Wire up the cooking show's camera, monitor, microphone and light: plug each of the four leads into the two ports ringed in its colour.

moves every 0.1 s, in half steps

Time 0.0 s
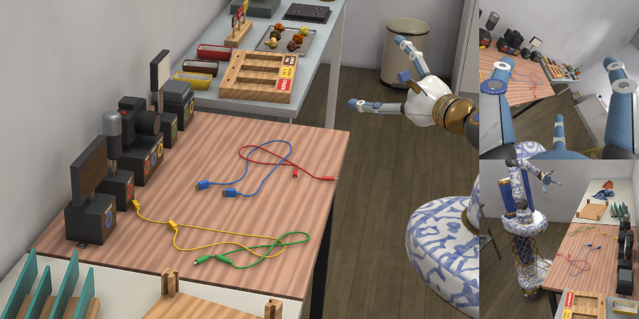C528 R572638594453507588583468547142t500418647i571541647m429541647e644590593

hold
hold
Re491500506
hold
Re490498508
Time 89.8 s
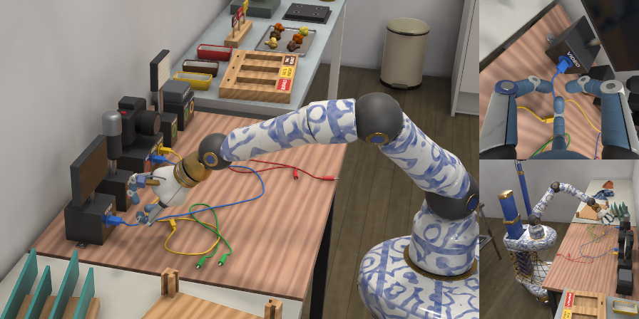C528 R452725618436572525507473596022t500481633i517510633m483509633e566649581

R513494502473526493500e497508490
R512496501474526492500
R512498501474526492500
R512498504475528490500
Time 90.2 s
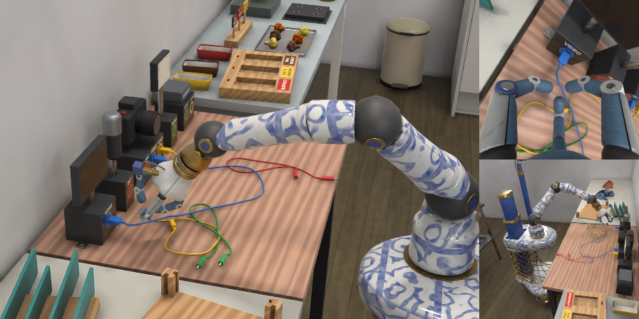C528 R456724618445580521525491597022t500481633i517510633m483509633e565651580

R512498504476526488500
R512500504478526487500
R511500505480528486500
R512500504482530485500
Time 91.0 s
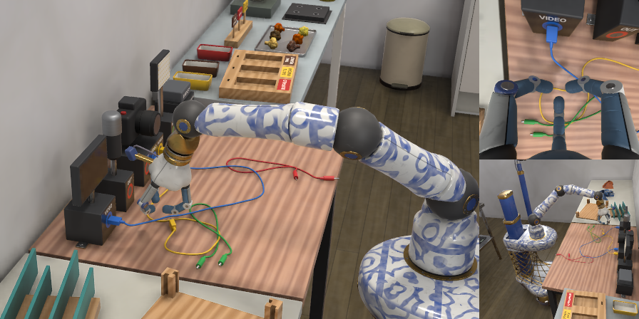C528 R461725619473594518565504576022t500481633i517510633m483509633e556659583

R513504502500532483500
R512504504504534483500
R512504504509534484500
R515504503512534486500
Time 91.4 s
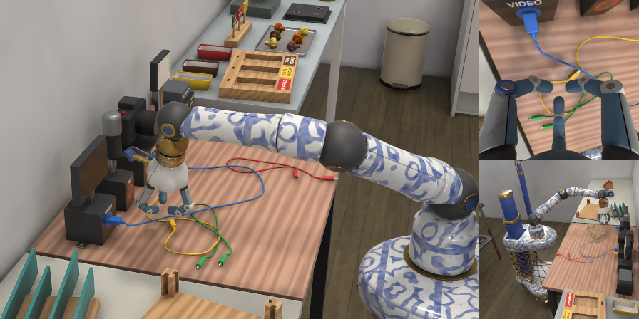C528 R465725620490596526581493558022t500481633i517510633m483509633e550666584

R515506503512532489500
R517508504514532490500
R518512505516532492500
R523526506512522494500
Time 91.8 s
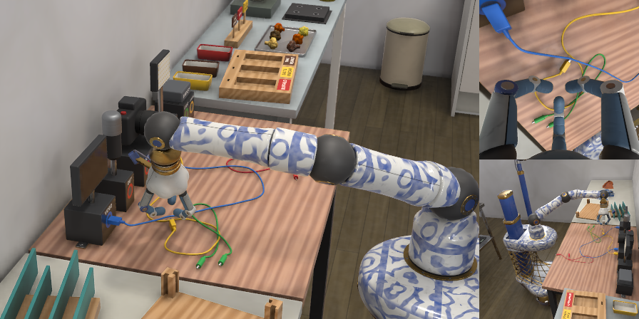C528 R469727621504593537592482535022t500481633i517510633m483509633e546674584

R521534505507510497500
R513522502
R504508501
R502500501500500500500
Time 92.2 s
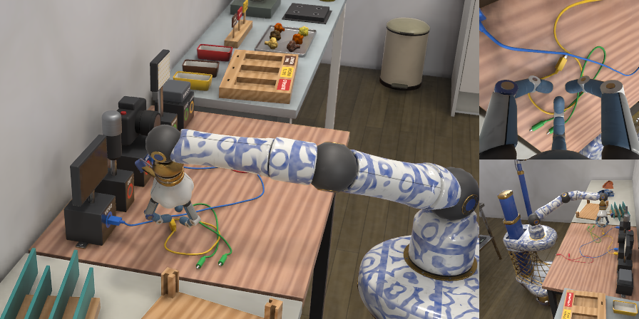C528 R472732622507592539593480530022t500481633i517510633m483509633e547675581

hold
hold
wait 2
R500518510
R501534520
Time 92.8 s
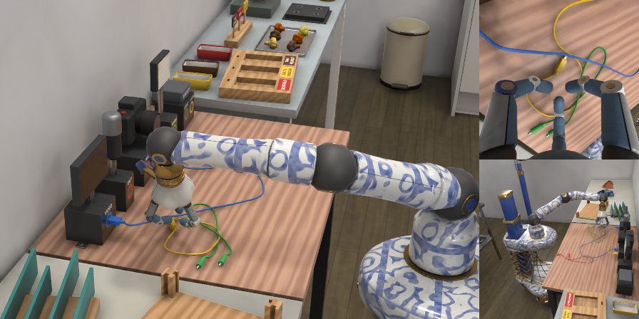C528 R472735624507592539593480530022t500481633i517510633m483509633e547675581

R499538522
R500532517
R500528514
R496522512
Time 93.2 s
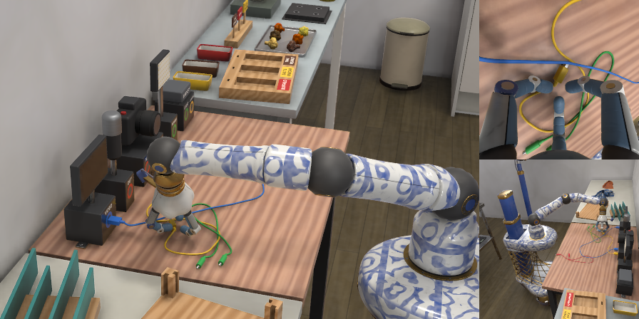C528 R472742627507592539593480530022t500481633i517510633m483509633e546678581

R496518509
R497514508500498500500e497512498
R493504503502490501500
R490494498504480501500
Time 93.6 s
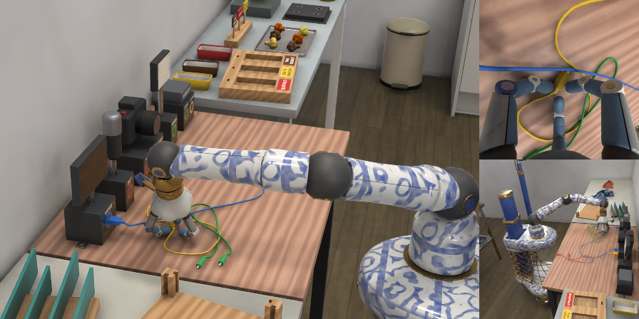C528 R470744628505591540592480535022t500481633i516510633m483509633e545680581

R490492498506474499500
R490496498506472499500
R490500498507472500500
R491504499506472502500
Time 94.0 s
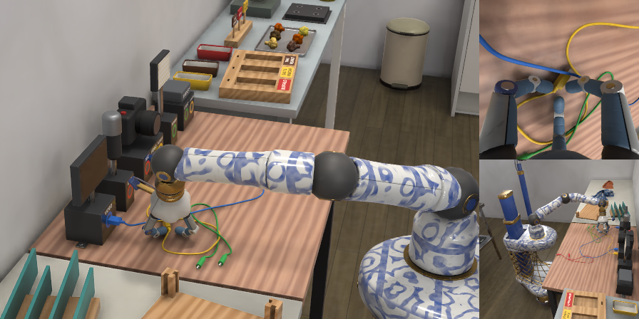C528 R468743628497589545583477552022t500481633i516510633m483509633e547678578

R494506498504472501500
R496504499502472501500
R496504499502470501500
R496506499502470501500i500499500
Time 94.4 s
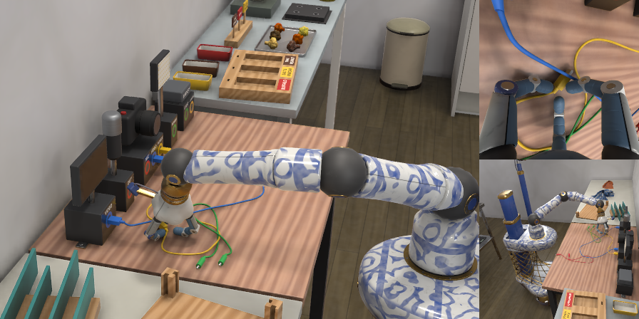C528 R467744628486589544570477568022t500481633i516511633m484509633e551674575

R497506500502482501500
hold
Ri500498500m499501500
hold
R500504500498502499500
R498504499497514498500i500497500
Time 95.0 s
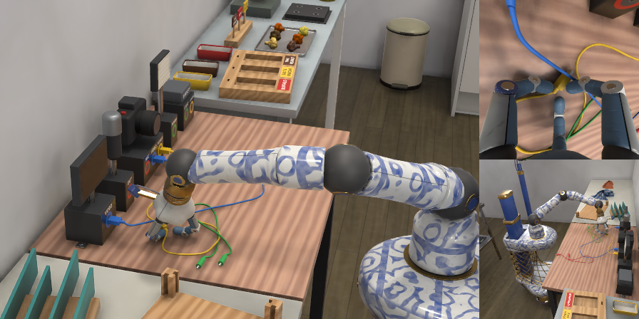C528 R466744628484588544566477571022t500481632i516511632m484510632e552672574

R500502497492526497500t500500501m499500501
R500502497490532498500
R500500500490528498500
R495496497494510498500
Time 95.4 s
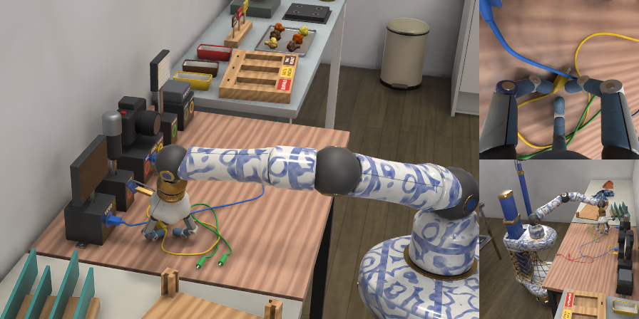C528 R467744628493591541579480558022t500481633i517508632m483510633e548676578

R492494494500488500500i500501500
R490492493506476502500
R489496495506472502500
R491500496506472502500
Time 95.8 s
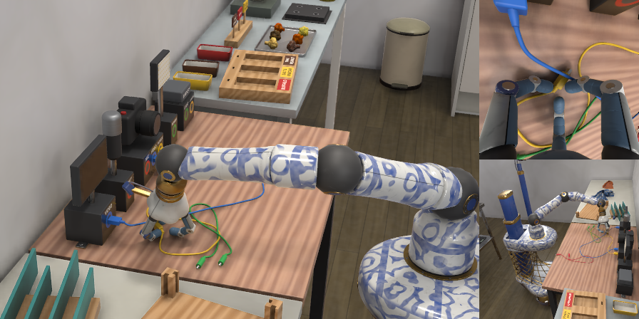C528 R464743626487590541569479569022t500481633i516509632m483510633e549674577

R492504497506474502500
R495504497503472502500
R497504498502470501500e516482492
R498504499502470501500
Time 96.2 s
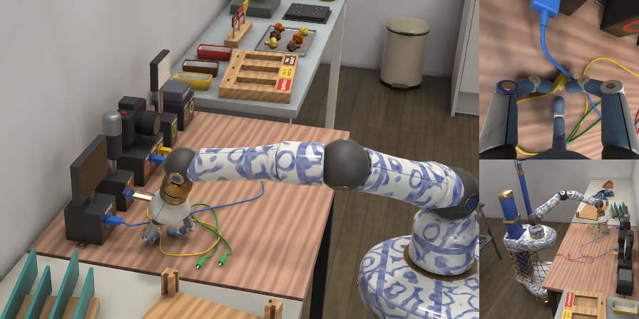C528 R463744626478589540554477581022t500481633i516510632m483510633e552670575

R498504499502472501500
R498504499502482501500t500499500
hold
R500504500t500499500
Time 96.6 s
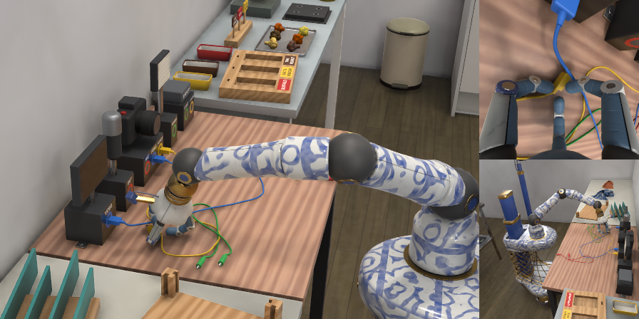C528 R462744625472588538543476587022t500482632i516510632m484510632e554667575

R500504500
R500504500498502499500
R500504500497510498500i500500501
R501502498493518495500
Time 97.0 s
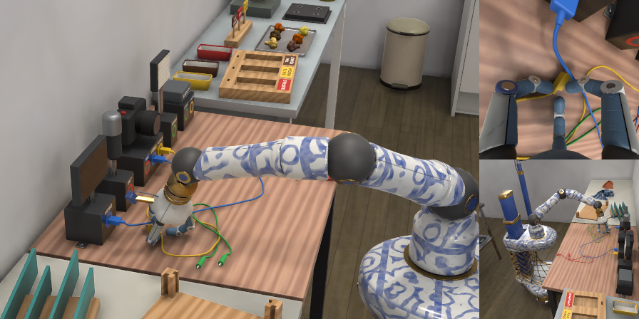C528 R462744625473589537545477586021t500482632i517510632m484510632e553668576

R501502498492522494500
R500500497492522494500
R496496495497506498500t500499501
R493492493502486501500
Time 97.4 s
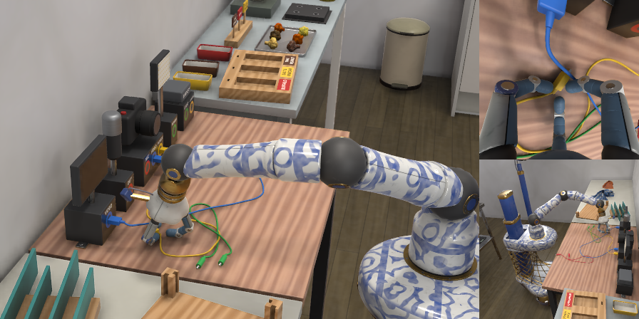C528 R462744624481591536553479582022t500481633i517510633m484510633e551671578

R492492490503476502500i500500499
R491496491505472503500
R493502493504472505500
R496502492502472504500t500501500
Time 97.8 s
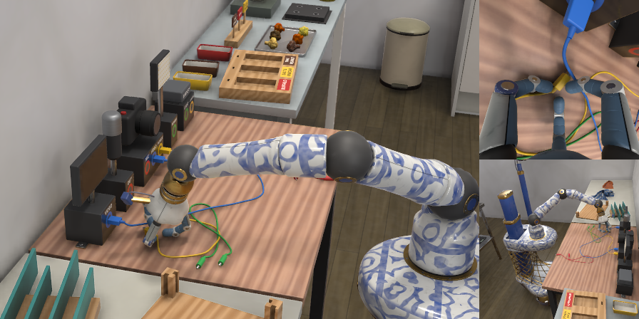C528 R460743622471590534537478590023t500480633i516510632m483510633e553666577

R498504496503472502500
R497504498503470502500
R498504499500470503500
R498504499500472503500
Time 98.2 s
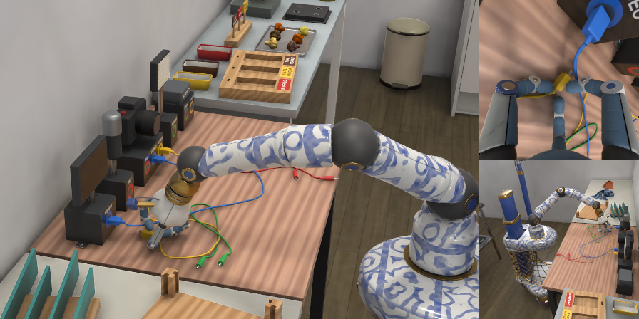C528 R460744621463589528517477596022t500482633i516510632m484510633e556661580

R498504499502482501500t500499500i500499501
hold
hold
R508486496497508498500
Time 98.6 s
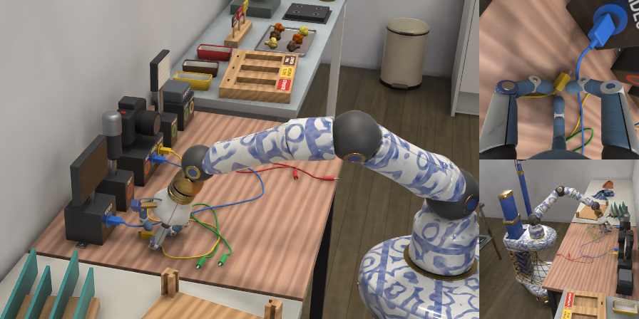C528 R459744621460588526509476597021t500482632i516510633m484509632e556659582

R516470492495518494500
R517462490494524491500
R513466492494526491500
R513466492495518494500
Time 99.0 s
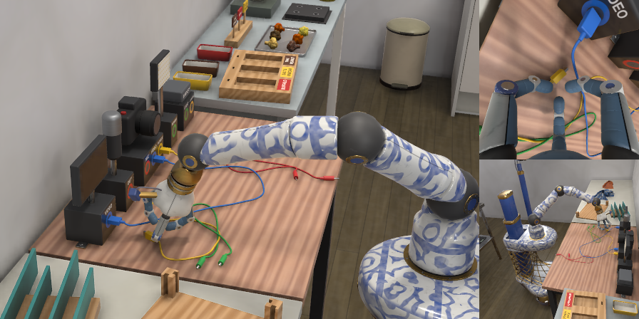C528 R463737619469591527523480595022t500481633i517509633m483510633e558659580

R517464493
R513474495
R504490498500502500500
hold
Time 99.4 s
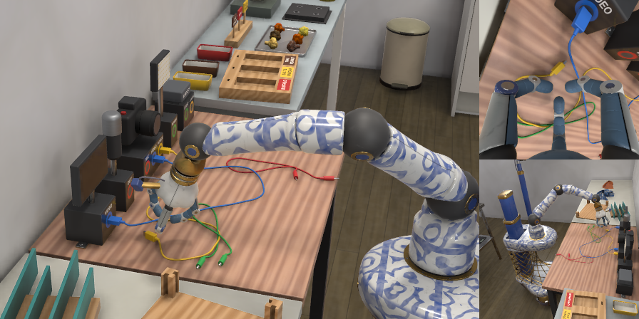C528 R465732618471592527526480594022t500481633i517509633m483510633e560656579

hold
hold
hold
hold
R500512497500514500500
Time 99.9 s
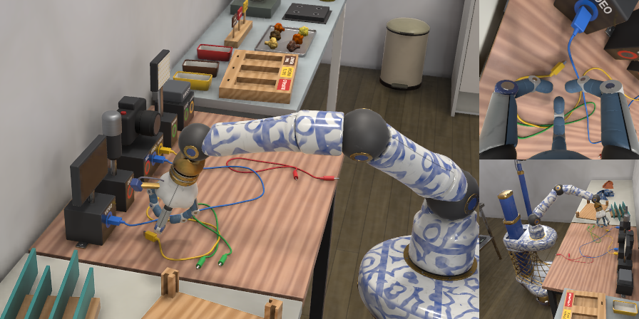C528 R465732618471592528528480594022t500481633i517509633m483510633e560657579

R497526493500530500500
R495532494501536498500
R494528498501536498500
R490530503500528500500
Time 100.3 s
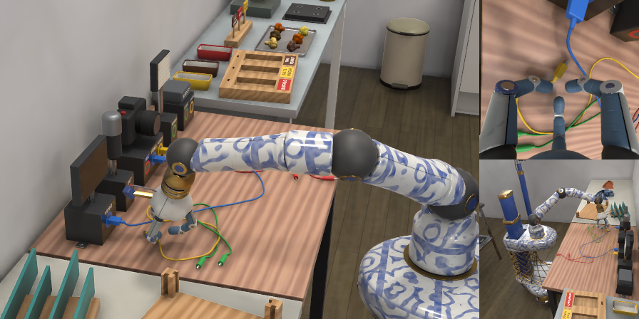C528 R464739617480592534550480584022t500481633i517509633m483510633e555666576

R489530505500518500500
R491526506
R491518506
R491506499500490503500e501506496
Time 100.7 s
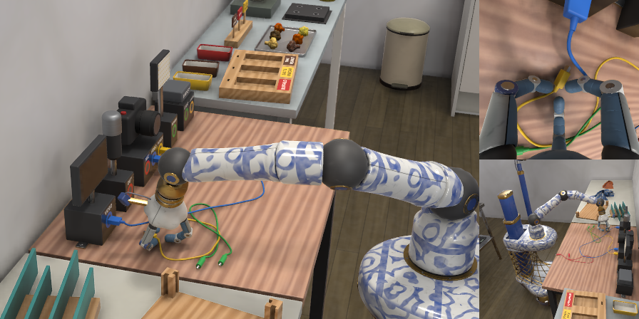C528 R462744619482592535554480581022t500481633i517509633m483510633e551671577

R491496491503480502500
R492492490505474503500
R493496493505472503500
R495500494505472503500
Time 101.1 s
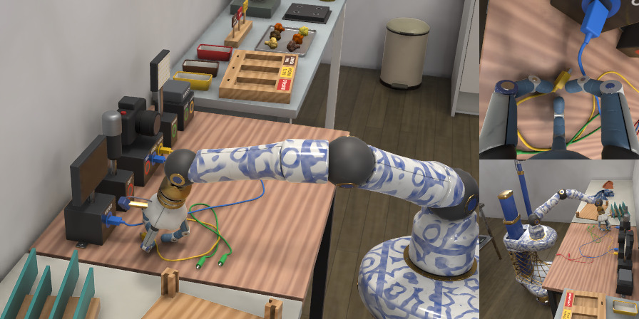C528 R460743617473590534538478590022t500481633i517509633m483510633e553669575

R494504491504472505500
R495504494502472504500
R498506496502470501500
R498506499502470501500i500500499
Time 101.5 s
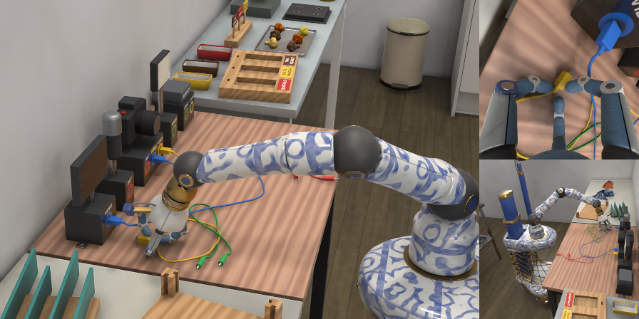C528 R459744615464589529519477595022t500481633i516510633m483510633e556664576

R497506498500472503500
R497506498500482503500
hold
hold
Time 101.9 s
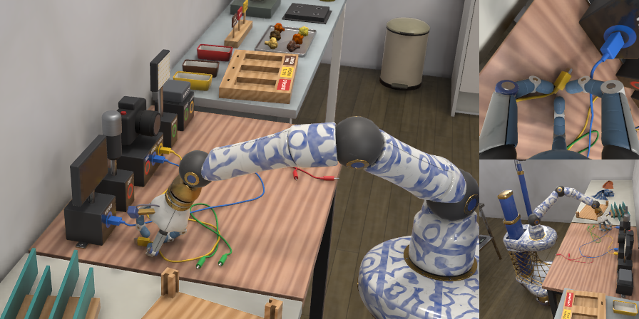C528 R458744615460588525509476597022t500482632i516510632m484510632e557660579

hold
R500504500496508495500
R500502500494516491500t500499501
R500502500494518491500
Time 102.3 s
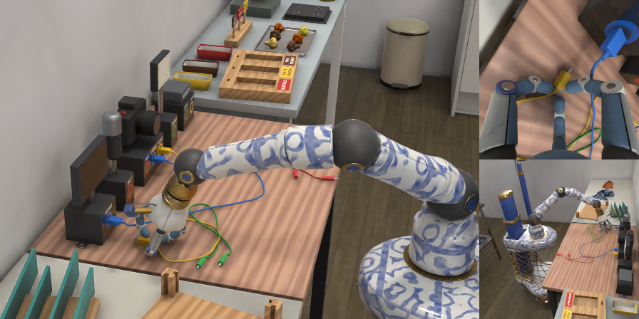C528 R459744615465590525514479597022t500481632i517510632m484510632e556662579

R501500498496516492500
R499496494498504496500t500499501
R497492490502486501500t500499501
R495492489504476505500
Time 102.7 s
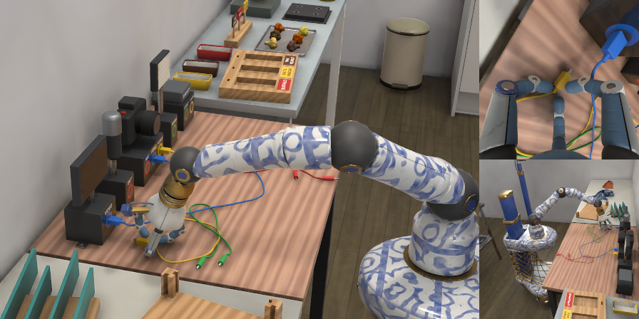C528 R458743613466591524512479597023t500481633i517510632m483510633e555663579

R496496488503472507500
R497500490501472506500t500500499
R499502492502472504500
R499504494502472504500
